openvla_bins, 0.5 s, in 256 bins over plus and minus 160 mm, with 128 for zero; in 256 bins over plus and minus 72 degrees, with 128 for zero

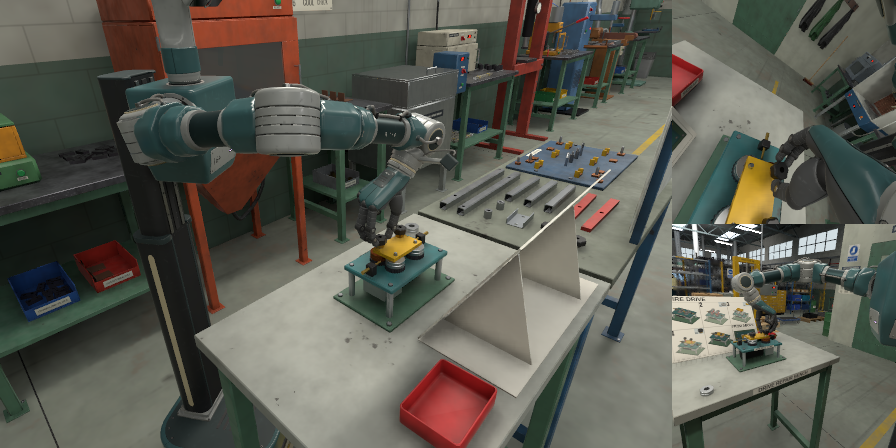R 93 25 855, 2 88 47, -86 26 -45, 24, tips 14 27 124, 24 66 125, 5 67 126, -10 43 56, -22 42 51. Base. Camera 566, -3 -89 -46

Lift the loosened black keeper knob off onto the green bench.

128 128 128 130 218 176 98 129 123 128 128 133 128 129 133 128 128 126 134 128 127 131 128 128 128
